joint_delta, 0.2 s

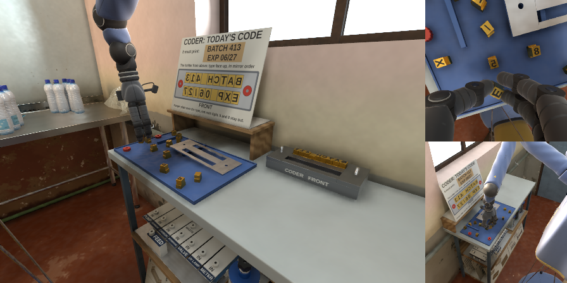R joints 115 3 -118 120 -63 9 -55, 558 89 81, 6 -10 -99, -22 -97 9, 6, tips 0 -15 176, 15 10 176, -15 17 179. Torso joints 638. Base. Camera 313 -606 320, 58 73 -36, 78 -63 -2

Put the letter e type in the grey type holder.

R507552493488488544596494t500507498i500501500m500491497 T499 B500500500
